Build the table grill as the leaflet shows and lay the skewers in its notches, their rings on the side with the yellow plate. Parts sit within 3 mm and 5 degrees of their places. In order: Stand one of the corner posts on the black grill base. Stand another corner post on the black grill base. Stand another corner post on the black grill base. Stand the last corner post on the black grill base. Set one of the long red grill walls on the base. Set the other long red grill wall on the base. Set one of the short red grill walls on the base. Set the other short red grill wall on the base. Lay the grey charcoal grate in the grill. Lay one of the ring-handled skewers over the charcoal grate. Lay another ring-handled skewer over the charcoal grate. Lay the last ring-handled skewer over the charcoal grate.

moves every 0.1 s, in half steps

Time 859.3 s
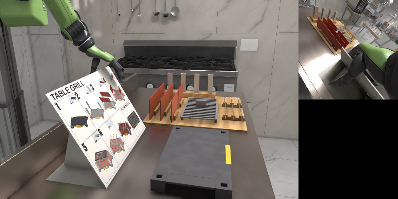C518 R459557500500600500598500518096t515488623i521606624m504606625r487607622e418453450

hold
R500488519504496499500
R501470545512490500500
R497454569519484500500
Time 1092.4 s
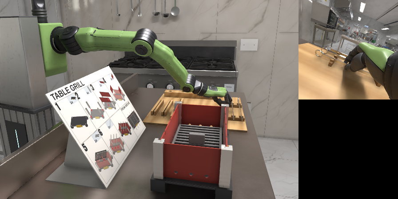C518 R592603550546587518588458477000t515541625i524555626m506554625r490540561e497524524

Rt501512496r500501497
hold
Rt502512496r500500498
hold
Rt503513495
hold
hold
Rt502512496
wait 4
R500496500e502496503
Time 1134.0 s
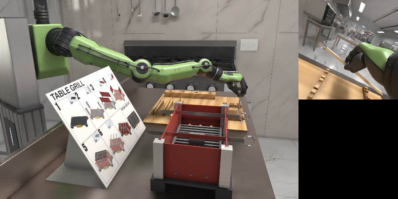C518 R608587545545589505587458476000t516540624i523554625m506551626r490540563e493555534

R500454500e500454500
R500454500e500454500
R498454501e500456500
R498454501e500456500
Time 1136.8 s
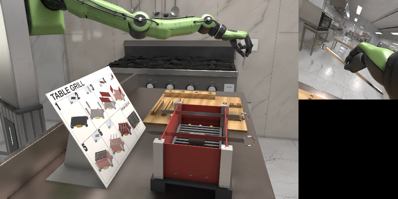C518 R608540538544590503587458474000t516540624i523554625m506551626r490540563e492508532

R500500493 B500500448
R499498491500500500500 B500500445
B500500452
R499498506 B500500468
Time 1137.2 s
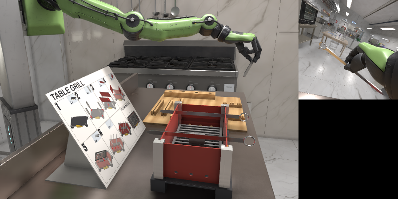C518 R602540501544590496582458461000t516540624i523554625m506551626r490540563e487508514

hold
R500498512
hold
hold
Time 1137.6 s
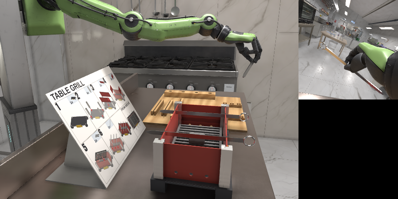C518 R602540501544590496582458461000t516540624i523554625m506551626r490540563e486508512

hold
R477508458503514508500
R458518420506528513500
R446524399507538514500
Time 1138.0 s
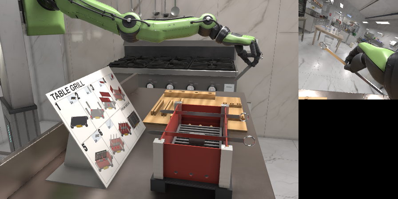C518 R596543490538592493578464449000t516540624i523554625m506551626r490540563e485509508

R442524397508540516500
R436522398506542517500
R432524403505546516500
R427524407507548514500
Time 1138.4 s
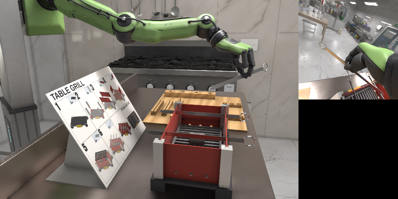C518 R583548469525596488561475425000t516540624i523554625m506551626r490540563e481509499

R424522409507552514500
R419522412506554513500
R415524417505554511500
R414524423505556511500
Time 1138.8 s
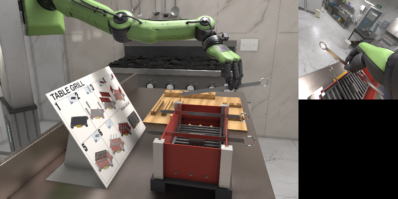C518 R566554450511598486529483406000t516540624i523554625m506551626r490540563e479507493

R413524428507556510500
R411522434504556509500
R417520442503552508500
R444512465501534504500
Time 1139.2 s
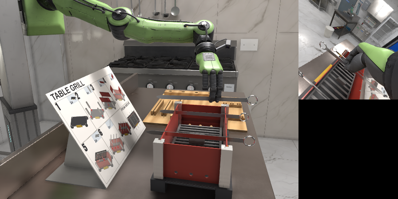C518 R548559437500599487493487401000t516540624i523554625m506551626r490540563e479505491

R475502488
hold
hold
hold
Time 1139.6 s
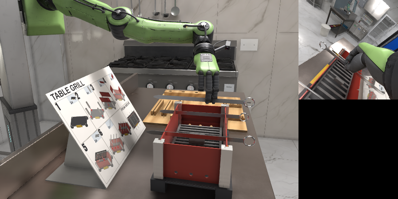C518 R547559436499599487490487401000t516540624i523554625m506551626r490540563e478505490

R500500500500500500500
hold
R498508501e500508500
R499524503e500524500
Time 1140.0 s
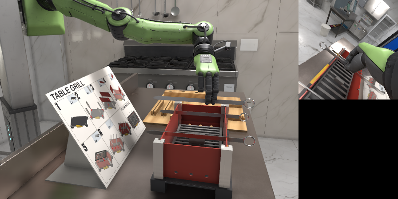C518 R547559436500599487490487401000t516540624i523554625m506551626r490540563e478505490

R501540502e501538502
R502552499e501546502
R502554499e501548502
R500550500e500548500
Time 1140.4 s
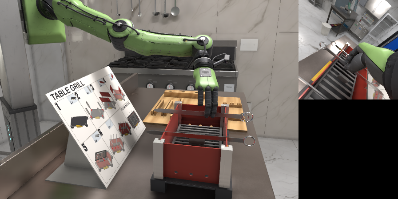C518 R547570436500599487490487401000t516540624i523554625m506551626r490540563e479514490

R500544500e500546500
R500540500e500544500
R500530500e501540497
R500516500e501522497
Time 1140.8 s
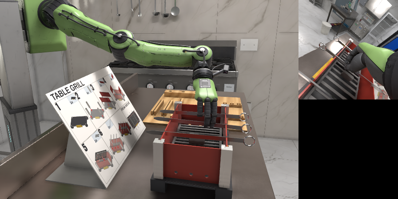C518 R547579437499599487490487401000t516540624i523554625m506551625r490540563e478524490

hold
hold
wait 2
Rt501509497i499496499m500495498
Rt500504499i500499499m500498499
